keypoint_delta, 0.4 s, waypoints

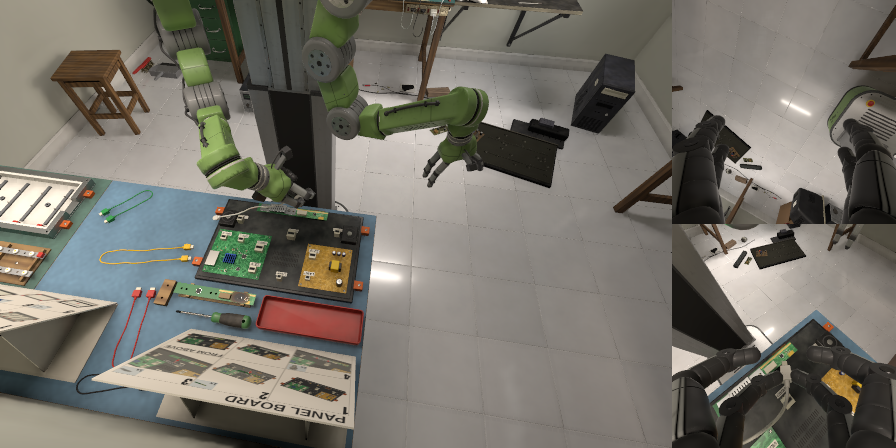R -89 648 532, 50 77 40, 66 -4 -75, 44, tips 18 -30 130, 18 30 131, -18 14 146, -18 -9 143. L 347 684 641, 22 96 14, -95 25 -21, 126, tips 18 74 147, 18 -74 147, -18 -74 147, -18 74 147. Base. Camera 825, 1 83 55, 100 -1 0

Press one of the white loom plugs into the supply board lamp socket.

R499500499504500498498500504i500500499m500481491r500517492 L499500500501500499501500499 B501561500
